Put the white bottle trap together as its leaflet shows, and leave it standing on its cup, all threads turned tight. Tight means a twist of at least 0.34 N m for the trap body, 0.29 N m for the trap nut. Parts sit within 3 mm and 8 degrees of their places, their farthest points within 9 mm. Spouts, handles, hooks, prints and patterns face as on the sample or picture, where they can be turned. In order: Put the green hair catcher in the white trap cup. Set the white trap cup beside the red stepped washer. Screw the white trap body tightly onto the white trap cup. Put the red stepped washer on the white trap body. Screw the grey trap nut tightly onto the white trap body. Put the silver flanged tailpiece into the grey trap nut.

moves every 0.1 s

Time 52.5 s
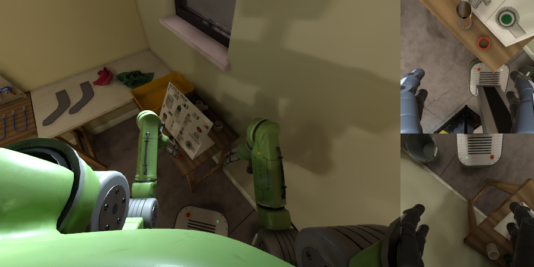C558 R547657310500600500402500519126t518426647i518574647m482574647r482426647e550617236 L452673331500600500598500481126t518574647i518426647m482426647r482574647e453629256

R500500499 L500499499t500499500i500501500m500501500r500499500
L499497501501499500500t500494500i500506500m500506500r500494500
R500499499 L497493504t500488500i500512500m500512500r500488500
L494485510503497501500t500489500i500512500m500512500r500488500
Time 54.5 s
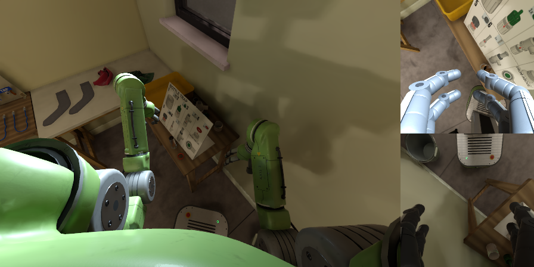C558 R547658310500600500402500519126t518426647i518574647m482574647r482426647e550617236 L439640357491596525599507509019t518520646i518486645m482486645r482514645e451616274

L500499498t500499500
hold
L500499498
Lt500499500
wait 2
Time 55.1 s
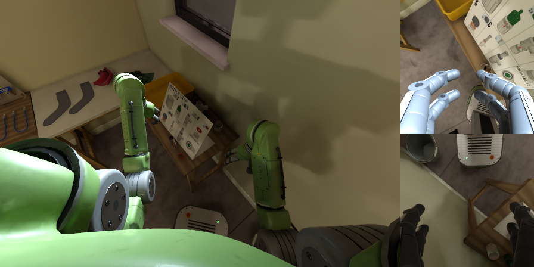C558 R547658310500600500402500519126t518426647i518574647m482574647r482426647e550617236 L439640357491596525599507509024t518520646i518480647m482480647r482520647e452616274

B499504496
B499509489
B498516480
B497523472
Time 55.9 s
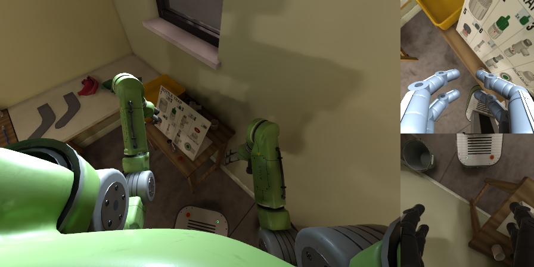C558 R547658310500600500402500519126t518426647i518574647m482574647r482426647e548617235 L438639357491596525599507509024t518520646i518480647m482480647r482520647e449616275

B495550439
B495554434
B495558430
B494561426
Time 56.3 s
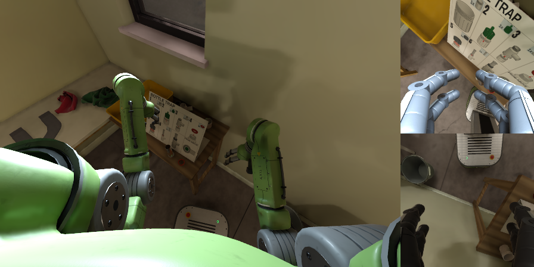C558 R547658310500600500402500519126t518426647i518574647m482574647r482426647e550617236 L438639357491596525599507509024t518520646i518480647m482480647r482520647e451616274

B494564422
B494565420
B494567419
B494567418
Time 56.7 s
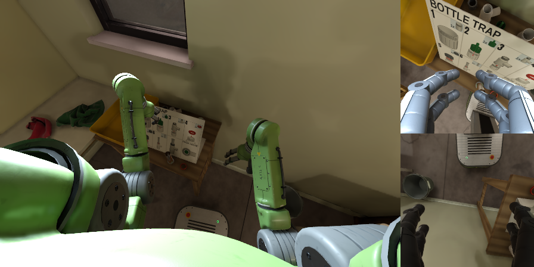C558 R547658310500600500402500519126t518426647i518574647m482574647r482426647e547617235 L439639357491596525599507509024t518520646i518480647m482480647r482520647e449616276

B494568418
B494567418
B494566420
B495564423
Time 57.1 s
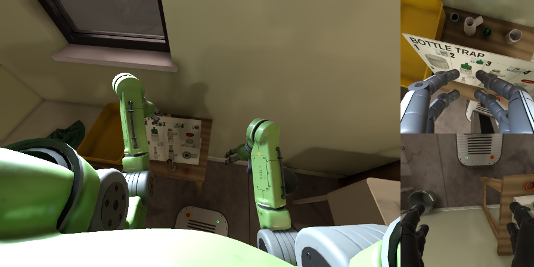C558 R547658310500600500402500519126t518426647i518574647m482574647r482426647e551617237 L439639357491596525599507509024t518520646i518480647m482480647r482520647e452616274

B495561426
B494557430
B494553434
B495550440
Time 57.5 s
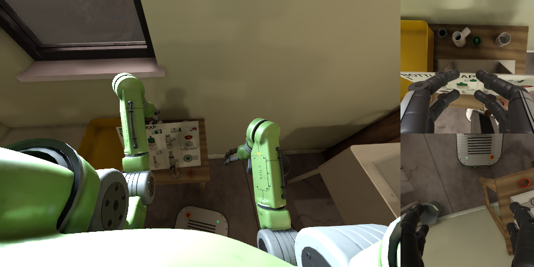C558 R548658310500600500402500519126t518426647i518574647m482574647r482426647e549617235 L439640357492596525599506509024t518520646i518480647m482480647r482520647e451616275

B495546445
B495540451
B496534458
B497528465
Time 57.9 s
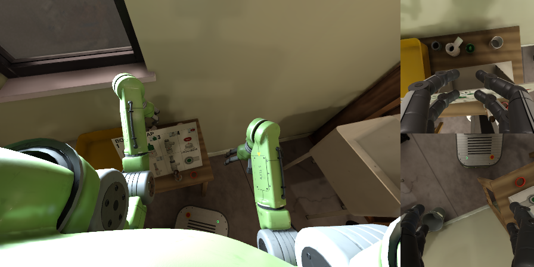C558 R548658310500600500402500519126t518426647i518574647m482574647r482426647e552617236 L439640357492596525599506509024t518520646i518480647m482480647r482520647e453616274

B497522473
B497516480
B498510488
hold
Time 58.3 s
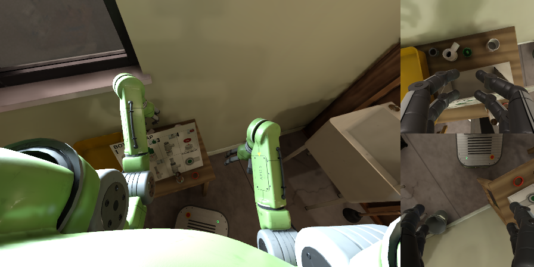C558 R548658310500600500402500519126t518426647i518574647m482574647r482426647e551617236 L439640357492596525599506509024t518520646i518480647m482480647r482520647e452616273

hold
hold
hold
hold
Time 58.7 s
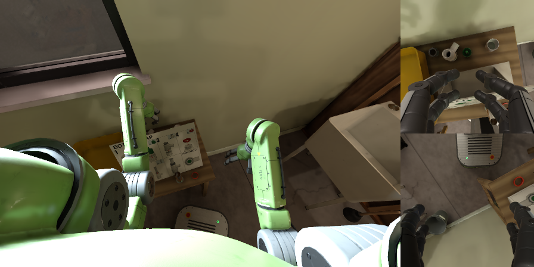C558 R547658310500600500402500519126t518426647i518574647m482574647r482426647e550617236 L439640357491596525599507509024t518520646i518480647m482480647r482520647e451616274

hold
L498503502499498499500
L497509506497496498500
L496522513494492496500
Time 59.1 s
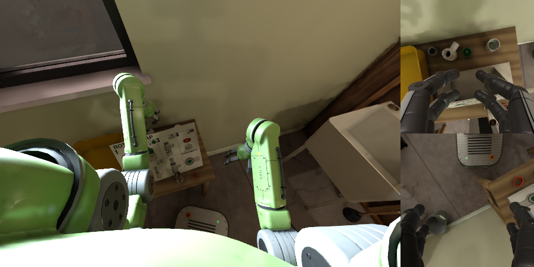C558 R547658310500600500402500519126t518426647i518574647m482574647r482426647e551617236 L438641358492597523599505511024t518520646i518480647m482480647r482520647e451616276

L496534518491488495500
L495545521491485495500
L494551521492483495500
L494555520494482495500
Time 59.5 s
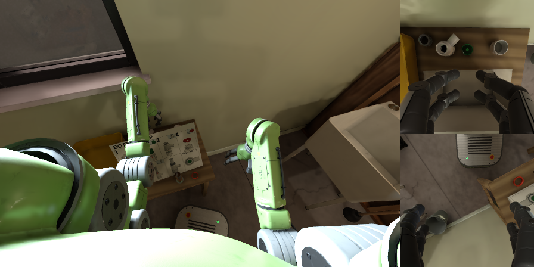C558 R547658310500600500402500519126t518426647i518574647m482574647r482426647e550617236 L436659366496600508595501531024t518520646i518480647m482480647r482520647e449616287

L494555517496482497500
L495554515497483498500
L496552513497485498500
L498546509498490499500
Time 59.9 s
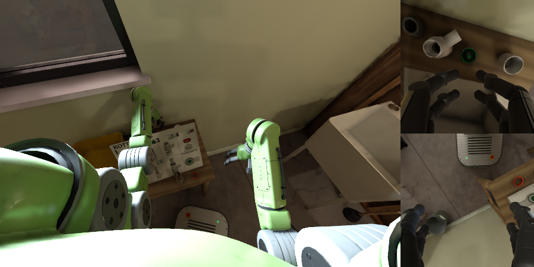C558 R547658309500600500402500519126t518426647i518574647m482574647r482426647e551617236 L434682373500600500585500553024t518520646i518480647m482480647r482520647e447619296

L499540505500494499500
L500529502501497500500
L500519500
Re500499501 L501508499e501509499
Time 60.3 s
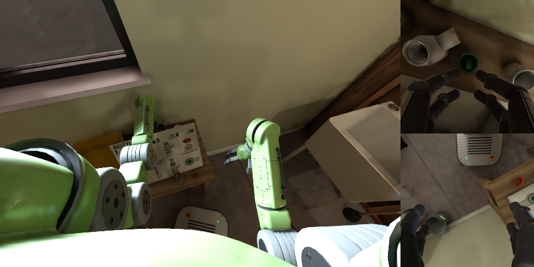C558 R547658309500600500402500519126t518426647i518574647m482574647r482426647e551617235 L434695375500600499582500558024t518520646i518480647m482480647r482520647e446621299

L501502498
hold
L500499499
hold
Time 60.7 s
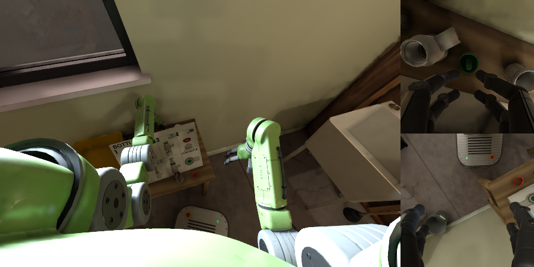C558 R547657309500600500402500519126t518426647i518574647m482574647r482426647e550616236 L434695375500600500582500557024t518520646i518480647m482480647r482520647e446622299

hold
L500500499
L500501499
hold
hold
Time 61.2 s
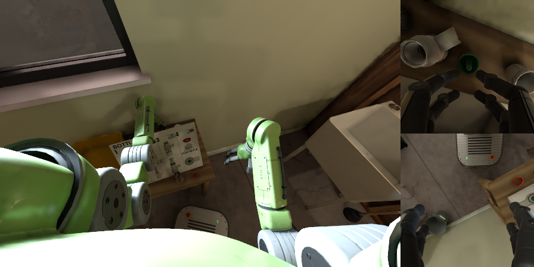C558 R547657309500600500402500519126t518426647i518574647m482574647r482426647e550616235 L433696375500600500582500557024t518520646i518480647m482480647r482520647e446622299

hold
L502505499
L502511499
L502517499
L502519500
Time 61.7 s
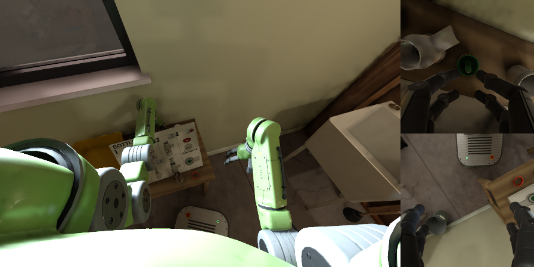C558 R547657309500600500402500519126t518426647i518574647m482574647r482426647e550616236 L434700375500600500582500557024t518520646i518480647m482480647r482520647e446623300

L501518499
L501512499
L500507498
hold
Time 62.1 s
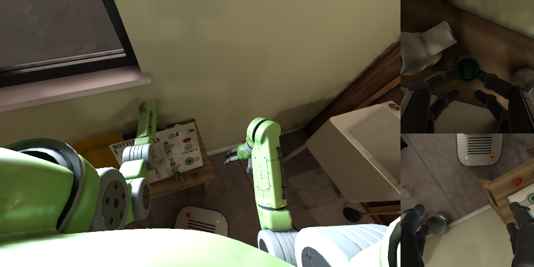C558 R547657309500600500402500519126t518426647i518574647m482574647r482426647e551616235 L434706375500600500582500557024t518520646i518480647m482480647r482520647e446624301

hold
hold
hold
Lt500498500i500504500m500504500r500496500
Lt500495500i500506500m500506500r500494500
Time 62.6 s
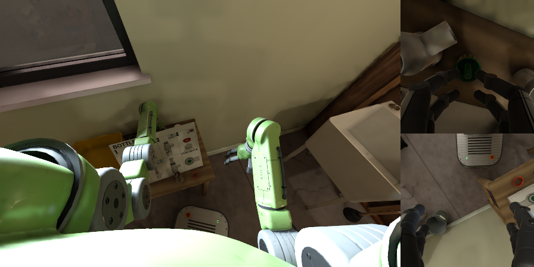C558 R547657309500600500402500519126t518426647i518574647m482574647r482426647e550616235 L434706375500600500582500557023t518520646i518481647m482481647r482519647e446624301

hold
Lt500495501i500506500m500506500r500494500
Lt500495501i500506500m500506500r500494500
Lt500495500i500506500m500506500r500494500
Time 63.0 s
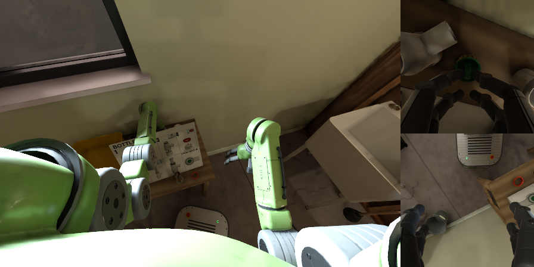C558 R547657309500600500402500519126t518426647i518574647m482574647r482426647e550616235 L434706375500600500582500557010t518514647i518488647m482488647r482512647e446624301

Lt500499499i500501499m500506499r500494499
Lt500499499i500501499m500506500r500494500
Lt500494498i500508497m500505498r500495498
hold
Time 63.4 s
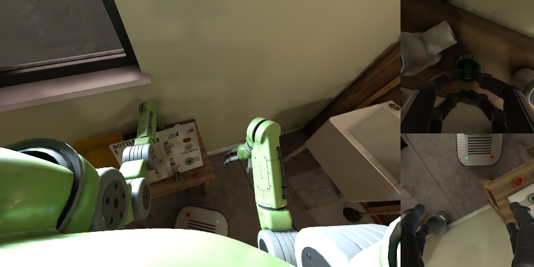C558 R547657309500600500402500519126t518426647i518574647m482574647r482426647e550616235 L434706375500600500582500557008t518512647i518488647m482493647r482507647e446624301

L501498499t500494498
L501493499500501500500
L501486499500504500500
L502476500500517500500
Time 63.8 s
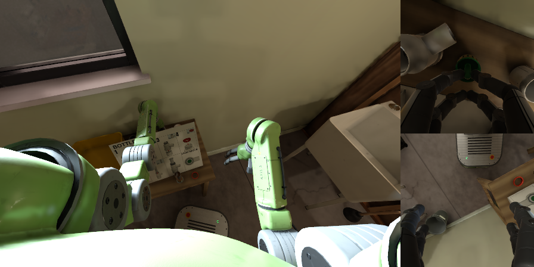C558 R547657309500600500402500519126t518426647i518574647m482574647r482426647e550616235 L434702375500600500585500553008t518512647i518488647m482493646r482507646e446624300

L506468502500531500500
L519469509500541500500
L531476514500545500500
L538480519500546500500
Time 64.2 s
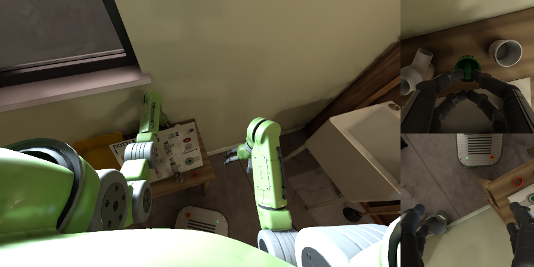C558 R547657310500600500402500519126t518426647i518574647m482574647r482426647e551616236 L443691379500600500600500497008t518512647i518488647m482493646r482507646e449621302

L540482520500546500500
L537486518500544500500
L530492513500539500500
L518500507500529500500
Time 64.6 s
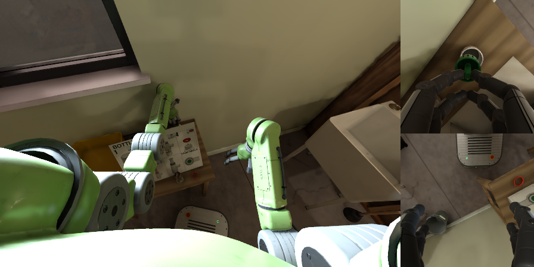C558 R547657309500600500402500519126t518426647i518574647m482574647r482426647e550616235 L457686386499600500580500440008t518512647i518488647m482493646r482507646e455617308

L507506502500518500500
L502505499500508499500
L500501499
L499500499501500500500
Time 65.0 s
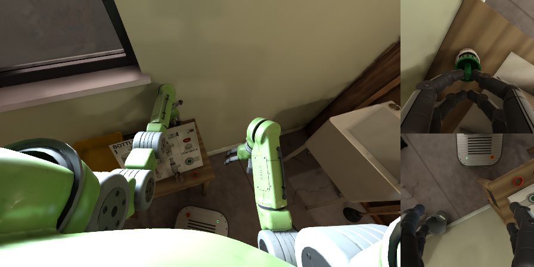C558 R547657309500600500402500519126t518426647i518574647m482574647r482426647e550616235 L458688387500600500573500432008t518512647i518488647m482493646r482507646e456617310

hold
hold
L501503499
L501507499
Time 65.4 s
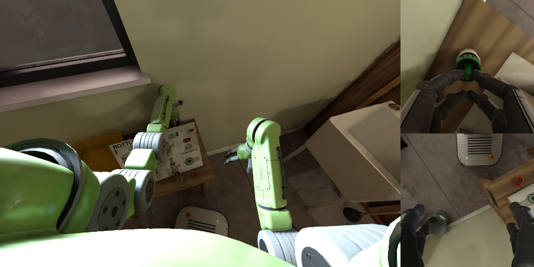C558 R547657309500600500402500519126t518426647i518574647m482574647r482426647e550616235 L458690387500600500573500432008t518512647i518488647m482493646r482507646e455617310

L501509499
L501508500
L500508499
L500508499
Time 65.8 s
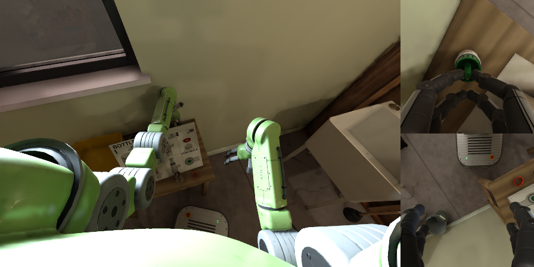C558 R547657309500600500402500519126t518426647i518574647m482574647r482426647e550616235 L459693387500600500573500432008t518512647i518488647m482493646r482507646e456618310

L500513499
L500518499
L500520499
L500518499
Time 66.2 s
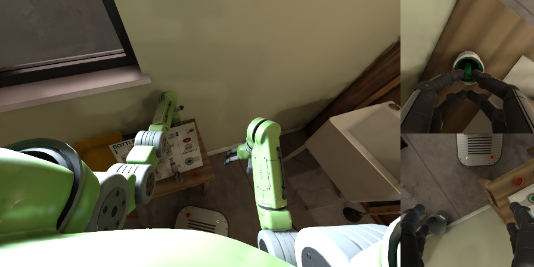C558 R547657309500600500402500519126t518426647i518574647m482574647r482426647e550616235 L459700387500600500573500432008t518512647i518488647m482493646r482507646e456619312

L500514498
L500508499
L500503499
hold
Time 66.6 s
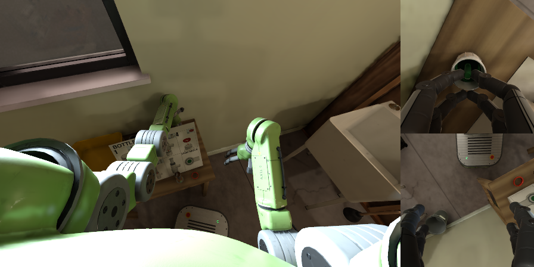C558 R547657309500600500402500519126t518426647i518574647m482574647r482426647e550616235 L459705387500600500573500432007t518512647i518489647m482493646r482507646e456619313

hold
hold
L500498499t500496499i500506498m500502499r500498499
L500497499t500499500i500502500m500501500r500499500
L500496499500499500500t500501500i500499500m500499500r500501500
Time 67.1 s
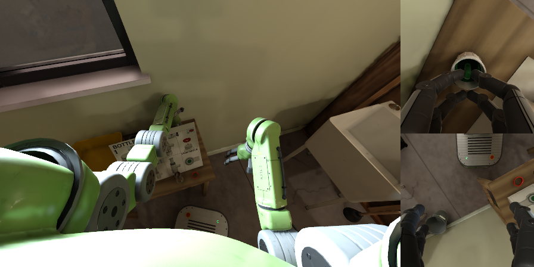C558 R547657309500600500402500519126t518426647i518574647m482574647r482426647e550616235 L459704387500600500573500432008t518512648i518488648m482493646r482507646e456619313

L501494499t500501500i500499500m500499500r500501500
L501493499t500502500i500498500m500498500r500502500
L502493500t500502500i500498500m500497500r500503500
L504494502t500505499i500495499m500492500r500508500
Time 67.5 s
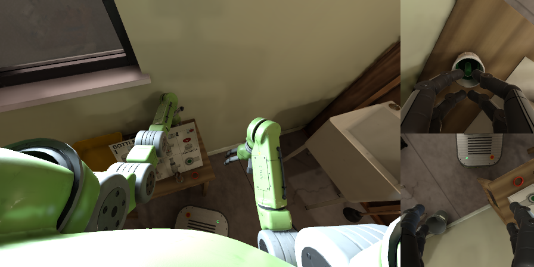C558 R547657309500600500402500519126t518426647i518574647m482574647r482426647e550616235 L459702387500600500574500433013t518515648i518486648m482491646r482509646e456619312

L506495505t500510499i500491499m500487500r500513500
L507497505500501500500t500514499i500486499m500483500r500517500
L506498505t500516500i500483500m500481500r500519500
Lt500515500i500483500m500482500r500518500
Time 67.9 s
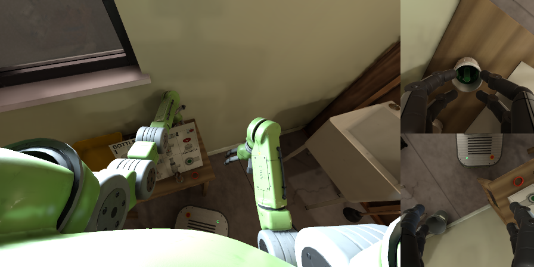C558 R547657309500600500402500519126t518426647i518574647m482574647r482426647e550616235 L461701390500600500573500432040t518529647i518473647m482475647r482525647e457616315

Lt500509500
hold
hold
L500505499
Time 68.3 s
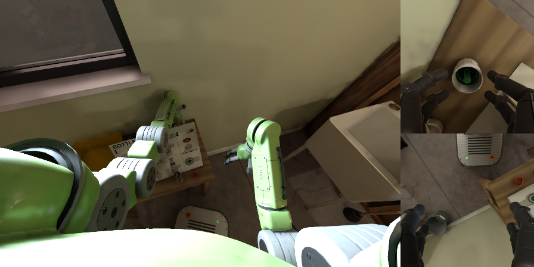C558 R547657309500600500402500519126t518426647i518574647m482574647r482426647e550616235 L462701390500600500573500432060t518538647i518462647m482463646r482537646e457616316

L501512499
L500515498
L500513498500500499500
L500508498
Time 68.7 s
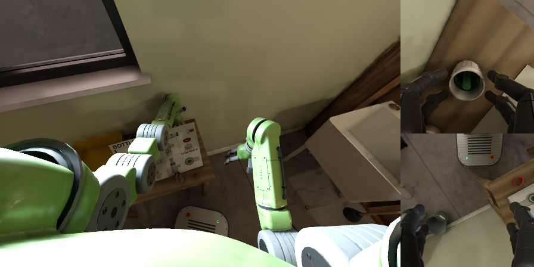C558 R547657309500600500402500519126t518426647i518574647m482574647r482426647e550616235 L462706390500600500573500432060t518538647i518462647m482463646r482537646e457616318

L500501499500500500500
hold
hold
hold
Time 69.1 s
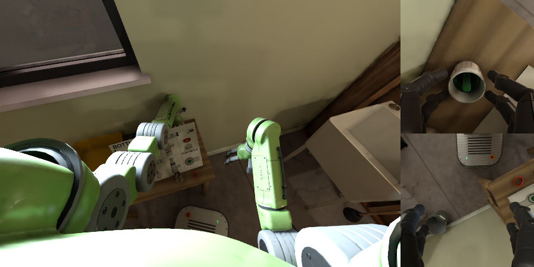C558 R547657309500600500402500519126t518426647i518574647m482574647r482426647e550616235 L462707390500600500573500432060t518538647i518462647m482463646r482537646e457615318

hold
Lt500495500i500505500m500505500r500495500
hold
Lt500495500i500505500m500505500r500495500
Lt500495500i500505500m500505500r500495500
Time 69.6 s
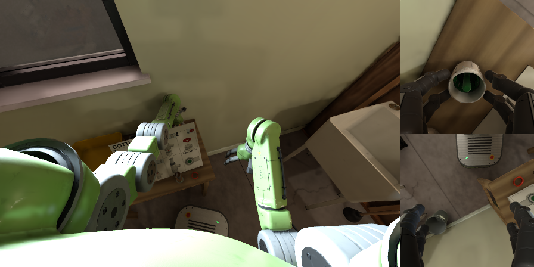C558 R547657309500600500402500519126t518426647i518574647m482574647r482426647e550616235 L462707390500600500573500432052t518534647i518466647m482466646r482534646e457615318

Lt500495500i500505500m500505500r500495500
Lt500495500i500505500m500505500r500495500
Lt500495500i500506500m500505500r500495500
Lt500500499i500501500m500499500r500495500
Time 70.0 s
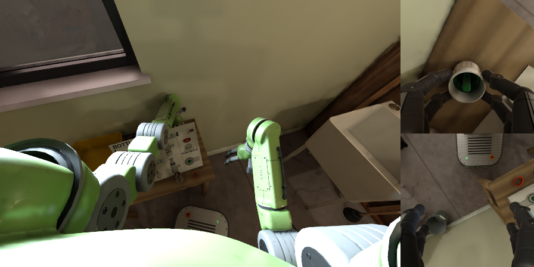C558 R547657309500600500402500519126t518426647i518574647m482574647r482426647e550616235 L462707390500600500573500432044t518529647i518470647m482471647r482528647e457615318

Lt500496499i500505499m500504499r500496499
Lt500491497i500513496m500512497r500489497
Lt500485496i500521493m500521494r500482494
L500499499t500485496i500522493m500521494r500481494
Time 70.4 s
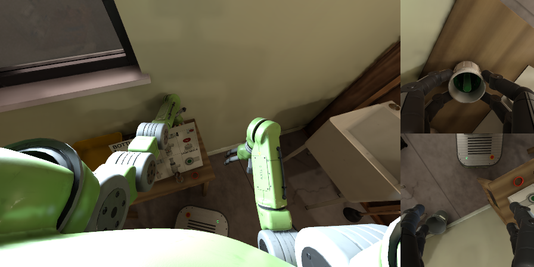C558 R547657309500600500402500519126t518426647i518574647m482574647r482426647e550616235 L462708390500600500573500432041t519528646i518471646m482473646r482526646e457615318

L500496499m500519494
L501490498
L507483497499500501500
L518479494496501503500
